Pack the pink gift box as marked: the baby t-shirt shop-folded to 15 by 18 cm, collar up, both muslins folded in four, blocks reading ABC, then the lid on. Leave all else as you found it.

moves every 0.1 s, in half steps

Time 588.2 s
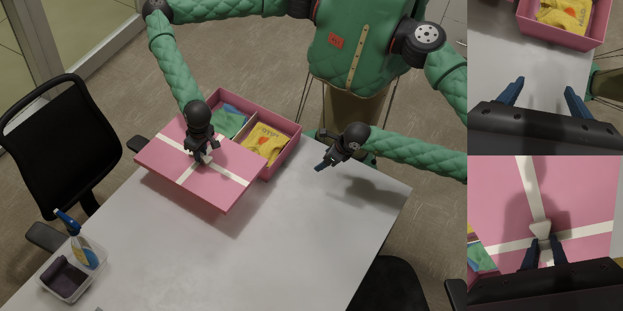C552 R473853528500600499444499417024e432789648 L578855525465591524554498584080e719809480

R539496552
R538496550
R536498548
R536498550
R539496552e497498522
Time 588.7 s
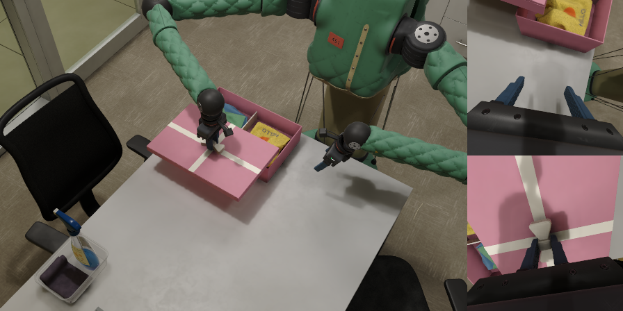C552 R483853541500600499444500417024e431790657 L578855525465591524554498584080e719809480

R539496552e499496518
R538496550
R536498550
R536498550
R538498550
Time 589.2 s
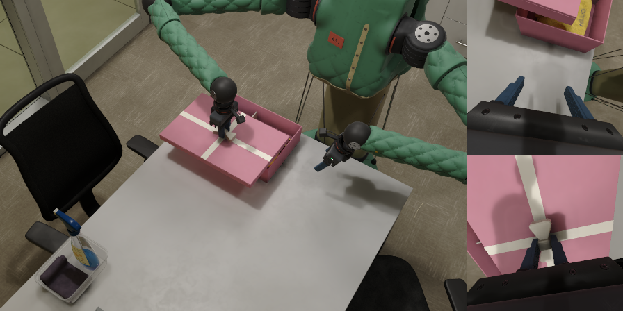C552 R493853555500600499444500417024e430789664 L578855525465591524554498584080e719808480

R536498550
R536498550e501500514
R538500550e501496512
R536500548e502502510
R534502544
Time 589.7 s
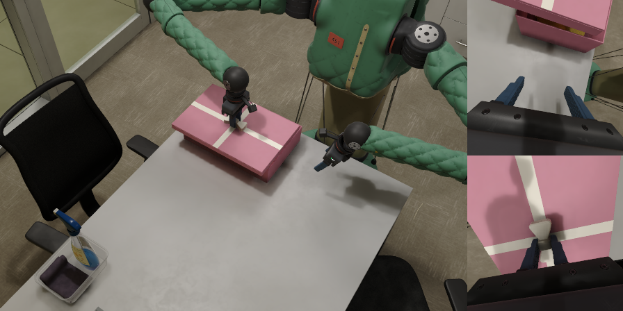C552 R503854568500600499444500417024e430789671 L578855525465591524554498584080e719809480

R528506537
R521512531
R517512523
R513510517
R509506512
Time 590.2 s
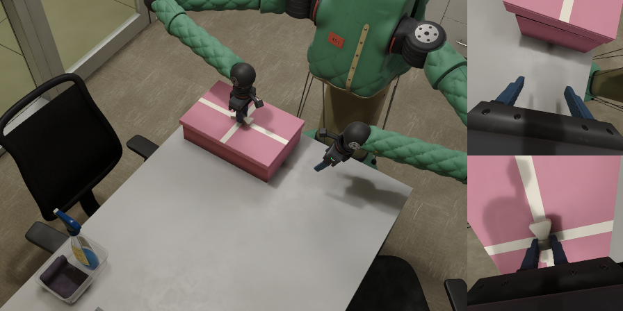C552 R508857575500600499444500417024e430791674 L578855525465591524554498584080e718809480

R506502508
R504500506
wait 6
R500498502
hold
hold
hold
hold
hold
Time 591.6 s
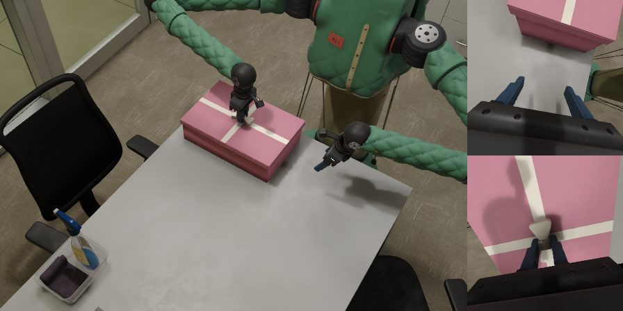C552 R509858576501600500444500417024e430792674 L578855525465591524554498584080e718809480

R502500502500500502500
R502504502
R502506502
R500506502502500500500
R500506500
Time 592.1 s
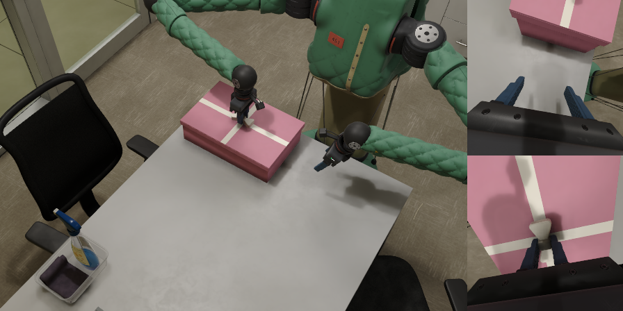C552 R509860576499600501444500417024e430793673 L578855525465591524554498584080e718809480

R500508500
R500508502
R500506502
R502506502
R502506502
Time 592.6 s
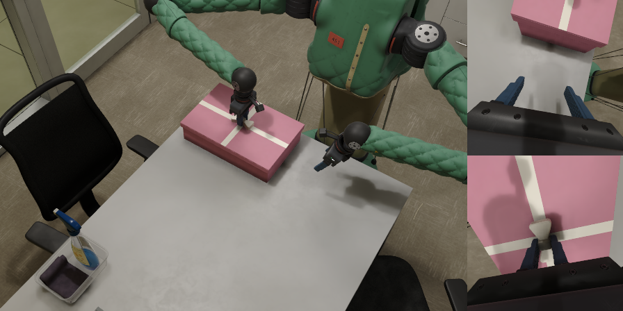C552 R509863576500600501444500417024e430794673 L578855525465591524554498584080e718809480

R502506502
R500506502
R500506502
R500506502
R502506502
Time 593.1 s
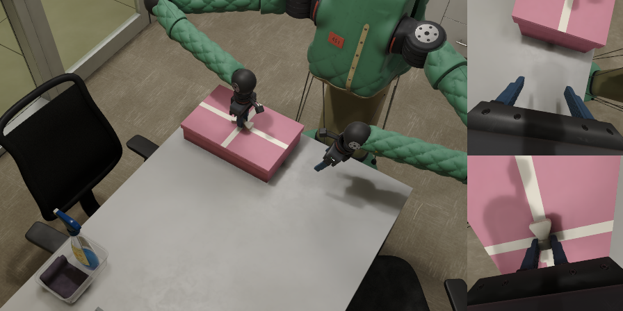C552 R509865577500600500444500417024e430795673 L578855525465591524554498584080e718809480

R500496502500500500500
hold
R502498500
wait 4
R500500502
R500502502
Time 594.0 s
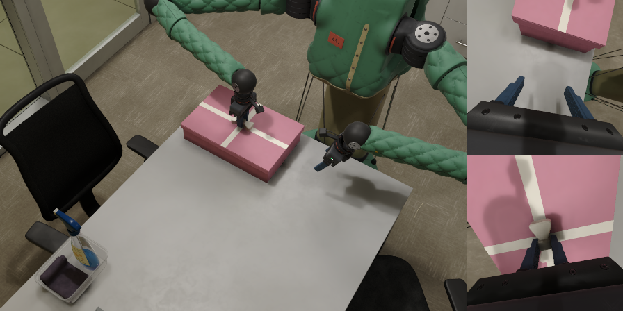C552 R509865576500600500444500417024e430795673 L578855525465591524554498584080e718809480

R500504502
R500506502
hold
hold
hold
R502506502
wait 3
R500500502500500500518
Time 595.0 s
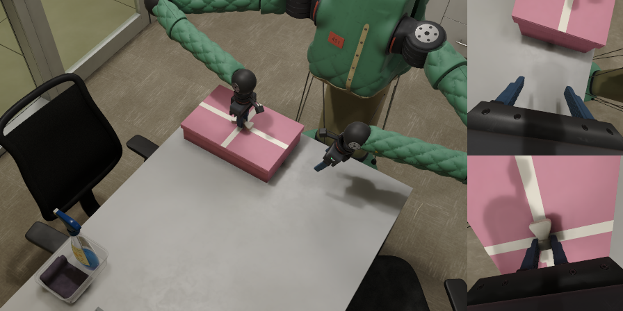C552 R509865577500600500444500417024e430796673 L578856525465591524554498584080e718809480

R500502502500500500522
hold
R502498502
hold
hold
hold
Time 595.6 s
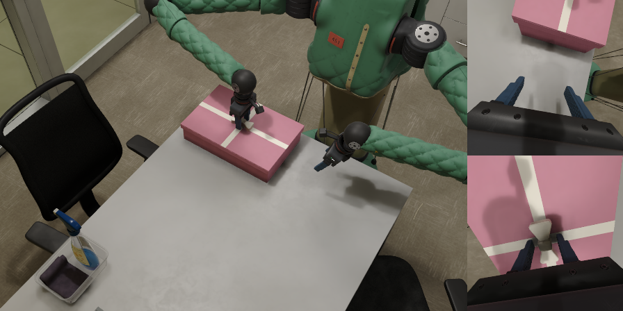C552 R509865577500600500444500417046e430796673 L578855525465591524554498584080e718809480

R502492500
R502484500500500500503
R500472502
R500460502500500500508
R498448504
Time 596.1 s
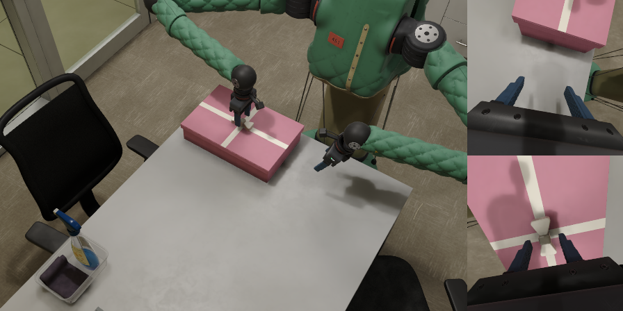C552 R509859576500600500444500417054e430794674 L578855525465591524554498584080e718809480

R494440504500502500506
R482438507
R471440513500504500506e501472530 Le494502498
R461446518500506500500
R457450518500506500507
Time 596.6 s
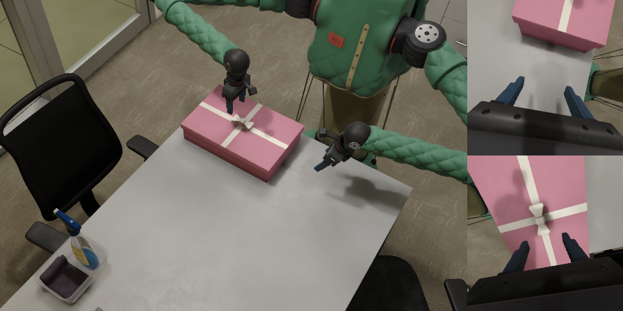C552 R501843579500600500441500420072e430787682 L578855525465591524554498584080e718808480

R451454518500508500500
R449460520500510502506
R447464523500510502500
R445466523500508500505
R443468523500510500500
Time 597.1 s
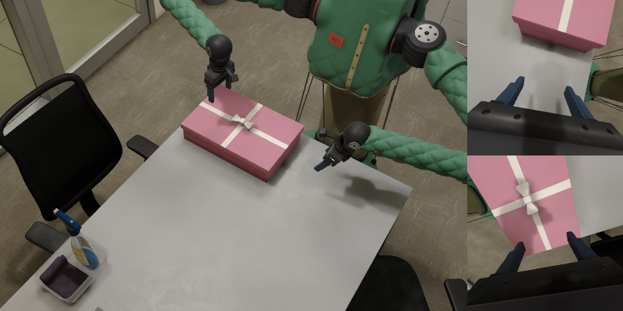C552 R486833585500600500434500425083e433784698 L578855525465591524554498584080e718809480

R443472523500512500505
R441474523500512500500e512492537
R441476525500512502505
R441478525500512502500
R443482525500512500504
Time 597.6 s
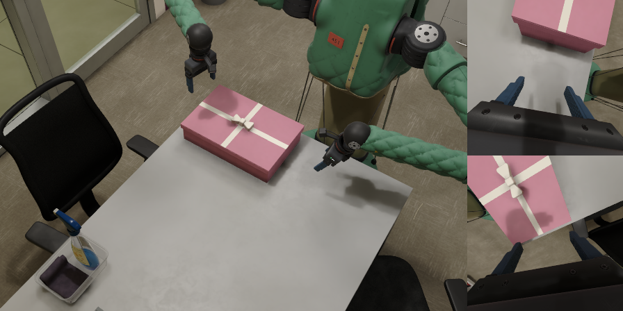C552 R470827591500600500426500433098e436784711 L578855525465591524554498584080e718809480

R439486525500514500500
R443490525502512502500
R451492520502510502500
R463494516500508500500
R476494511500506500500
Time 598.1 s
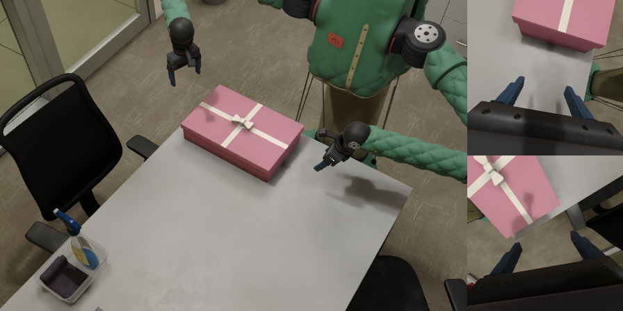C552 R456826597500600500420500441097e439785721 L577855525465591524554498584080e718809480

R488496507500504502503
R496496502
R500496502
hold
hold
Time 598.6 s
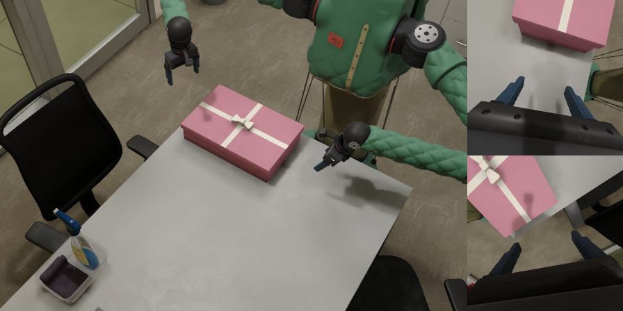C552 R454826597500600500419500442100e440785722 L578855525465591524554498584080e718809480

hold
hold
hold
hold
R504496500
